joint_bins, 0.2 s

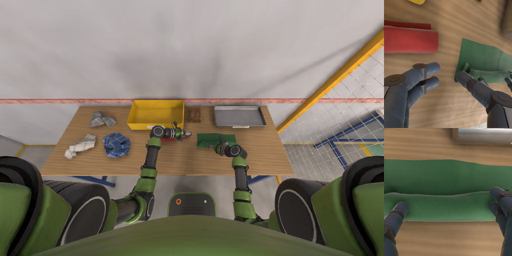R joints 6 -16 105 47 -68 52, 491 -181 42, 64 0 -77, 9 -99 8, 118, tips 0 -68 146, 12 67 147, -12 68 147. L joints -4 -2 99 64 -74 92, 516 39 96, 26 -41 -87, 9 -89 45, 24, tips 0 21 145, 12 -20 147, -12 -20 146. Torso joints 740. Base. Head 0 58. Camera 101 0 881, 53 0 -85, 0 -100 0

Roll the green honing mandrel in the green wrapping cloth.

129 127 133 127 125 131 223 128 132 129 128 125 129 128 124 129 128 128 128 128 128 128 49 128 128 128 128 128 128 128 128 128 128 128 128 128 128 128
